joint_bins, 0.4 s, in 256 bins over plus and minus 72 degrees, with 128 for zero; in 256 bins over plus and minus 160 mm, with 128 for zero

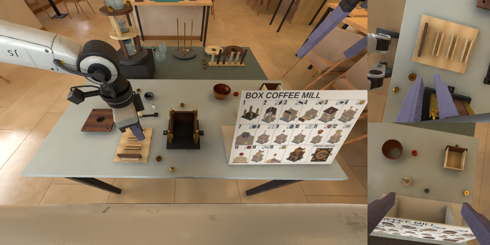R joints 137 59 -120 84 -74 90 -159, 520 -408 356, 27 0 -96, 0 -100 0, 128. L joints 121 36 -125 121 -76 65 6, 376 153 149, 1 0 -100, 93 37 1, 21. Torso joints 400. Base. Head 0 54. Camera 143 0 539, 58 0 -81, 0 -100 0

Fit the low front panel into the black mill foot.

128 128 128 128 128 128 128 255 112 155 128 140 102 133 90 42 128 128 128 128 128 128
